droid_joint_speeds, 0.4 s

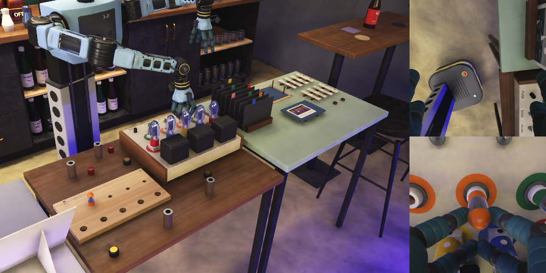R joints 87 -5 -107 56 91 -70 -13, 538 64 122, 12 2 -99, 25 97 5, 13, tips 18 -14 129, 19 16 130, -19 4 126, -19 -5 126. L joints 101 90 -85 117 -83 104 6, 372 400 305, 0 0 -100, 93 -37 0, 112, tips 19 66 131, 19 -66 131, -19 -66 131, -19 66 131. Torso joints 733. Base. Camera 1388 -1096 952, -45 71 -54, 82 57 7

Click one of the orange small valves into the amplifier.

[-0.01, -0.01, 0.00, -0.01, 0.00, 0.00, -0.01, 0.74, 0.000, -0.069, 0.021, 0.000, 0.095, 0.034, 0.000, 0.084, 0.035, 0.000, -0.081, 0.035, 0.00, 0.00, 0.00, 0.00, 0.00, 0.00, 0.00, 0.00, 0.000, 0.000, 0.000, 0.000, 0.000, 0.000, 0.000, 0.000, 0.000, 0.000, 0.000, 0.000, 0.000, 0.000, 0.000, 0.000]
